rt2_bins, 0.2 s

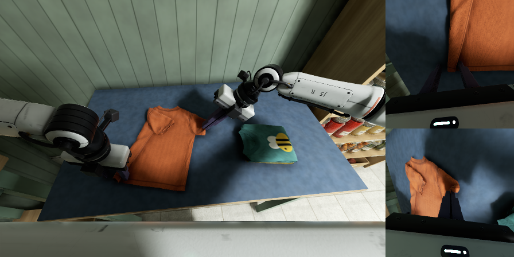R 480 -51 31, 4 55 -83, -17 -82 -55, 2. L 297 239 21, 1 14 -99, -8 -99 -14, 50. Base. Head 0 54. Camera 143 0 481, 58 0 -81, 0 -100 0

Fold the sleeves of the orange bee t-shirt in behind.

0 128 128 128 128 128 128 255 128 127 128 127 128 128 163 128 128 128 128 128
